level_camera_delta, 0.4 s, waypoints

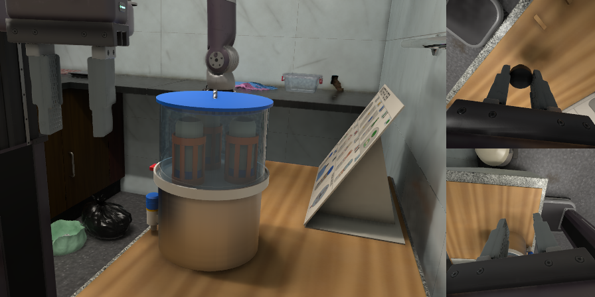R -141 82 375, 0 100 0, -100 0 5, 41. L 1 266 919, 1 100 0, 96 -1 27, 35. Base. Camera 375, 1 27 96, 100 -4 0

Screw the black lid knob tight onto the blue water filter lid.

R500500500500500500500 L499400490500444501497 B500500500
